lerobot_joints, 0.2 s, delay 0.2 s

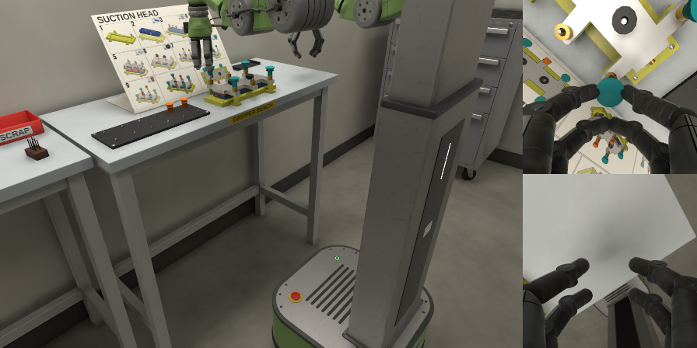R joints 12 -28 83 57 121 147 -125, 450 -279 956, 0 0 -100, -59 -81 0, 40, tips 19 -28 147, 18 28 147, -18 28 146, -18 -28 147. L joints -12 10 58 41 126 141 93, 570 95 962, 0 0 -100, -71 71 0, 19, tips 18 17 146, 18 -18 145, -18 -6 141, -18 6 141. Torso joints 756. Base. Camera -385 821 1258, 60 -62 -51, -72 -69 -2
{"right_j1.pos": 12.3, "right_j2.pos": -27.9, "right_j3.pos": 82.9, "right_j4.pos": 57.1, "right_j5.pos": 120.8, "right_j6.pos": 146.7, "right_j7.pos": -125.2, "right_grip.pos": 32, "right_thumb_x.pos": 18.9, "right_thumb_y.pos": -28.3, "right_thumb_z.pos": 146.8, "right_index_x.pos": 18.4, "right_index_y.pos": 27.5, "right_index_z.pos": 146.9, "right_middle_x.pos": -18.4, "right_middle_y.pos": 27.9, "right_middle_z.pos": 146.3, "right_ring_x.pos": -18.4, "right_ring_y.pos": -27.9, "right_ring_z.pos": 146.8, "left_j1.pos": -11.8, "left_j2.pos": 9.7, "left_j3.pos": 58.4, "left_j4.pos": 41.3, "left_j5.pos": 125.6, "left_j6.pos": 140.7, "left_j7.pos": 92.6, "left_grip.pos": 15, "left_thumb_x.pos": 18.4, "left_thumb_y.pos": 17.3, "left_thumb_z.pos": 145.7, "left_index_x.pos": 18.4, "left_index_y.pos": -18.0, "left_index_z.pos": 145.5, "left_middle_x.pos": -18.4, "left_middle_y.pos": -5.9, "left_middle_z.pos": 141.4, "left_ring_x.pos": -18.4, "left_ring_y.pos": 5.7, "left_ring_z.pos": 141.2, "t1.pos": 756.1, "forward.pos": 0.0, "left.pos": 0.0, "turn_left.pos": 0.0}

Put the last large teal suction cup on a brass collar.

{"right_j1.pos": 12.3, "right_j2.pos": -27.8, "right_j3.pos": 82.9, "right_j4.pos": 57.0, "right_j5.pos": 120.8, "right_j6.pos": 146.7, "right_j7.pos": -125.2, "right_grip.pos": 32, "right_thumb_x.pos": 18.9, "right_thumb_y.pos": -28.8, "right_thumb_z.pos": 146.8, "right_index_x.pos": 18.4, "right_index_y.pos": 28.3, "right_index_z.pos": 147.3, "right_middle_x.pos": -18.4, "right_middle_y.pos": 28.0, "right_middle_z.pos": 146.2, "right_ring_x.pos": -18.4, "right_ring_y.pos": -28.2, "right_ring_z.pos": 146.9, "left_j1.pos": -11.7, "left_j2.pos": 9.5, "left_j3.pos": 58.5, "left_j4.pos": 41.5, "left_j5.pos": 125.8, "left_j6.pos": 140.5, "left_j7.pos": 92.5, "left_grip.pos": 5, "left_thumb_x.pos": 18.4, "left_thumb_y.pos": -0.6, "left_thumb_z.pos": 137.9, "left_index_x.pos": 18.4, "left_index_y.pos": 7.2, "left_index_z.pos": 134.1, "left_middle_x.pos": -18.4, "left_middle_y.pos": 5.7, "left_middle_z.pos": 135.3, "left_ring_x.pos": -18.4, "left_ring_y.pos": -4.8, "left_ring_z.pos": 136.2, "t1.pos": 756.1, "forward.pos": 0.0, "left.pos": 0.0, "turn_left.pos": 0.0}
